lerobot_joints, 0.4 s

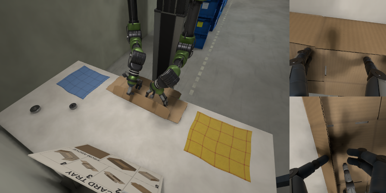R joints -40 12 91 -22 -74 -141, 483 72 44, -7 0 -100, -100 -3 7, 40, tips 0 -29 129, 12 28 130, -12 28 130. L joints 10 -1 101 40 -101 91, 454 215 16, 1 1 -100, 6 -100 -1, 126, tips 0 75 145, 12 -73 147, -12 -74 147. Torso joints 652. Base. Camera 947 469 693, -54 -37 -76, -55 83 -2
{"right_j1.pos": -39.9, "right_j2.pos": 11.5, "right_j3.pos": 91.0, "right_j4.pos": -22.0, "right_j5.pos": -74.0, "right_j6.pos": -141.4, "right_grip.pos": 32, "right_thumb_x.pos": 0.0, "right_thumb_y.pos": -28.9, "right_thumb_z.pos": 129.1, "right_index_x.pos": 11.5, "right_index_y.pos": 27.9, "right_index_z.pos": 130.3, "right_middle_x.pos": -11.5, "right_middle_y.pos": 28.1, "right_middle_z.pos": 130.2, "left_j1.pos": 9.8, "left_j2.pos": -1.2, "left_j3.pos": 101.0, "left_j4.pos": 40.3, "left_j5.pos": -101.4, "left_j6.pos": 91.0, "left_grip.pos": 100, "left_thumb_x.pos": 0.0, "left_thumb_y.pos": 75.0, "left_thumb_z.pos": 145.3, "left_index_x.pos": 11.5, "left_index_y.pos": -73.5, "left_index_z.pos": 146.7, "left_middle_x.pos": -11.5, "left_middle_y.pos": -74.1, "left_middle_z.pos": 146.7, "t1.pos": 652.1, "forward.pos": 0.0, "left.pos": 0.0, "turn_left.pos": 0.0}

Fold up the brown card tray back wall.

{"right_j1.pos": -40.4, "right_j2.pos": 10.6, "right_j3.pos": 91.1, "right_j4.pos": -22.6, "right_j5.pos": -73.0, "right_j6.pos": -140.4, "right_grip.pos": 30, "right_thumb_x.pos": 0.0, "right_thumb_y.pos": -26.9, "right_thumb_z.pos": 129.2, "right_index_x.pos": 11.5, "right_index_y.pos": 27.2, "right_index_z.pos": 130.2, "right_middle_x.pos": -11.5, "right_middle_y.pos": 28.0, "right_middle_z.pos": 130.3, "left_j1.pos": 10.0, "left_j2.pos": -1.2, "left_j3.pos": 99.3, "left_j4.pos": 40.4, "left_j5.pos": -100.5, "left_j6.pos": 90.0, "left_grip.pos": 92, "left_thumb_x.pos": 0.0, "left_thumb_y.pos": 67.0, "left_thumb_z.pos": 147.9, "left_index_x.pos": 11.5, "left_index_y.pos": -68.6, "left_index_z.pos": 148.6, "left_middle_x.pos": -11.5, "left_middle_y.pos": -63.2, "left_middle_z.pos": 149.6, "t1.pos": 651.1, "forward.pos": 0.0, "left.pos": 0.0, "turn_left.pos": 0.0}
